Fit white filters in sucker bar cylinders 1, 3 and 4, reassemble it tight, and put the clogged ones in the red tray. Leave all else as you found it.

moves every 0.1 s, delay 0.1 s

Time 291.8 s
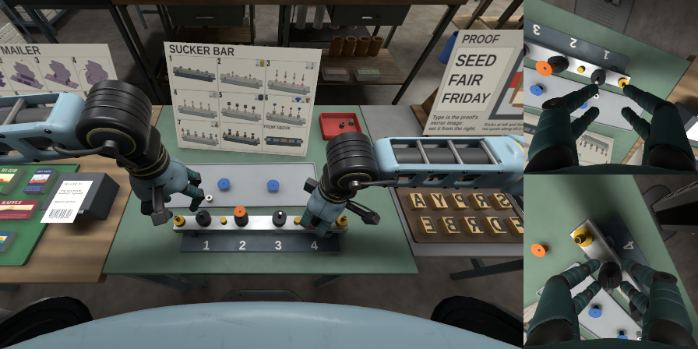C557 R532620298500600500463500407027t518478631i519522631m481521631r481478631e607557286 L457599297500600500405500468032t518524631i519476631m481475631r481524631e384543277 E500557

R500499499500424500500
R500499499500423500500
R500500499500424500500
R501500499500423500500e500494501
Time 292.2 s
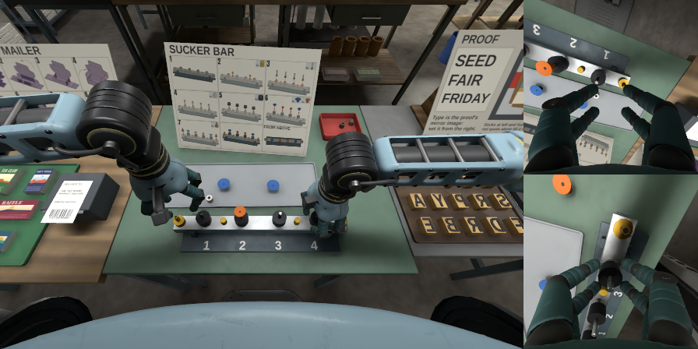C557 R531620298500600500539500408027t518478631i519522631m481521631r481478631e606555286 L457599297500600500405500468032t518524631i519476631m481475631r481524631e384543277 E500557

R501500499500424500500
R500499499500423500500
R500499499500424501500e501493500
R500499499500423501500
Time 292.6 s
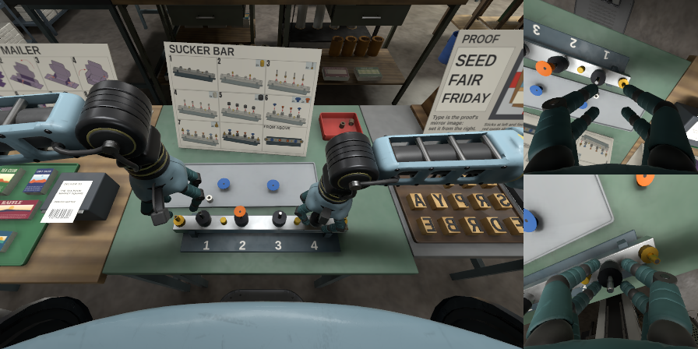C557 R532620298500600500599499484027t518478631i519522631m481521631r481478631e606553287 L457599297500600500405500468032t518524631i519476631m481475631r481524631e384542277 E500557

R500500499500424500500
R500500499500424500500
R500500499500424500500
R500500499500423500500e498493502
